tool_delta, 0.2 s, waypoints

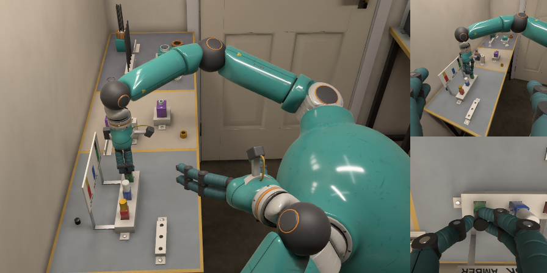R -213 850 856, 1 100 0, 9 0 -100, 7, tips 0 -13 145, 12 8 145, -12 15 147. L 28 563 559, -45 33 83, 89 17 42, 126, tips 0 75 145, 12 -74 147, -12 -74 147. Base. Camera 937, 0 66 75, 100 0 0

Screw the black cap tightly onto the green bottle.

R499500500500500500493t500509497i500499500m500488496 L500500500 B500500500
